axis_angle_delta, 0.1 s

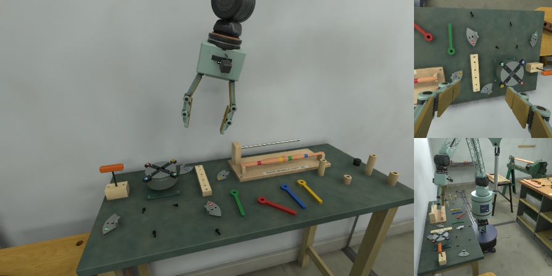R 584 -514 1106, 22 -18 -96, 95 -18 25, 107. Base. Camera 699 93 1325, -17 -90 -40, -98 21 -4

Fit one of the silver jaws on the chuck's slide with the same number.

position: -3.2 -0.9 -4.4; rotation: 0.38 0.16 -0.91 8.7; gripper: 7.4
base: 0.0 0.0 0.0
